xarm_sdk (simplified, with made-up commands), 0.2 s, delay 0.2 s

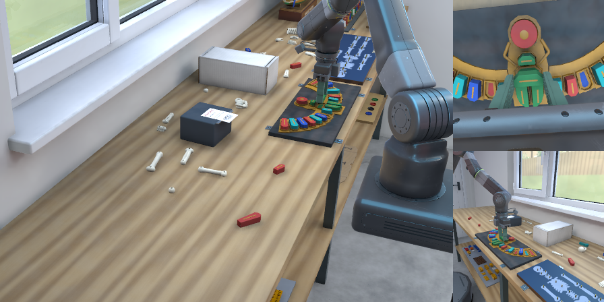R 384 -479 53, 0 0 -100, 0 -100 0, 43. Base. Camera 35 1392 833, 30 -83 -47, -94 -35 3
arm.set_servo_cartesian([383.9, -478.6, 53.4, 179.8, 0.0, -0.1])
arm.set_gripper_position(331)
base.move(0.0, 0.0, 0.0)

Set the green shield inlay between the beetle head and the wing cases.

arm.set_servo_cartesian([383.5, -478.0, 33.8, 180.3, -0.2, -0.1])
arm.set_gripper_position(269)
